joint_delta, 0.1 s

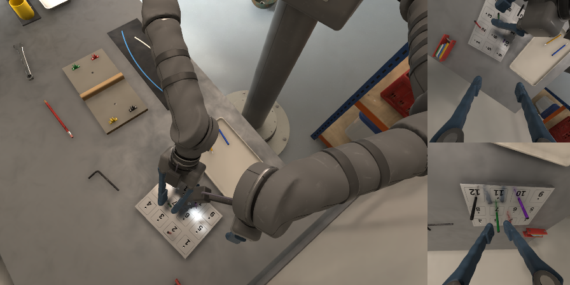R joints 87 -1 -106 56 -130 65 -137, 740 65 72, 53 7 -84, -14 99 0, 24. L joints 92 28 -90 62 -126 112 -78, 670 228 170, 0 0 -100, -97 -26 0, 82. Camera 768 188 760, -32 -18 -93, -60 80 5

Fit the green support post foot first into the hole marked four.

R499500500500499499501476
